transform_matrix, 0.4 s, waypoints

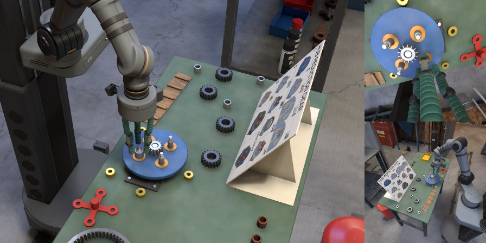R 437 -279 84, 0 0 -100, 46 -89 0, 32. Base. Camera 854 -1175 1135, -22 68 -70, 94 34 3
matrix: 0.887 0.461 -0.001 0.437 0.461 -0.887 0.003 -0.279 0.000 -0.003 -1.000 0.084; gripper: 0.032
base: 0.000 0.000 0.000

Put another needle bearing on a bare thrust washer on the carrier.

matrix: 0.840 0.542 0.001 0.459 0.542 -0.840 0.000 -0.235 0.001 0.001 -1.000 0.127; gripper: 0.038
base: 0.000 -0.001 0.000
